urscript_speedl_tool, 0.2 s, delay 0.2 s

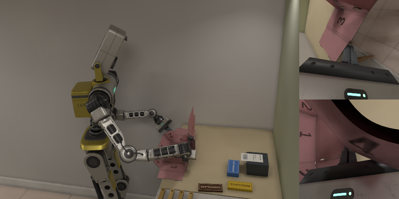R 156 1052 1581, 17 70 69, 96 3 -27, 2. L 97 1094 1925, 66 65 -37, -70 71 -2, 1. Base. Camera 1897, -2 39 92, 100 6 0

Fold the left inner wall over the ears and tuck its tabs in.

speedl(in_tool([0.000, 0.000, 0.000, 0.00, 0.00, 0.00]), a=5) # right
rq_move(255) # right
speedl(in_tool([0.099, 0.010, -0.046, -0.06, 0.36, -0.37]), a=5) # left
rq_move(155) # left
set_base([0.000, 0.000, 0.00])
